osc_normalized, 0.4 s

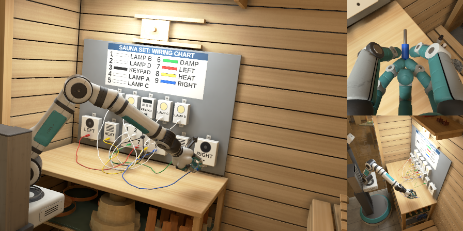R 583 -491 104, 70 -34 -63, -70 -16 -69, 18, tips 0 -24 147, 24 -8 147, 5 4 145, 13 -17 93, -5 -4 145. Base. Camera -893 -927 609, 92 35 -17, 37 -92 11

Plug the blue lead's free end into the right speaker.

[0.344, 0.055, -0.019, -0.014, 0.121, 0.429, 0.77, 0.000, 0.000, 0.000, 0.000, 0.000, 0.000, 0.000, 0.000, 0.000, 0.000, 0.000, 0.000, 0.000, 0.000, 0.000, 0.000, 0.000, 0.000]
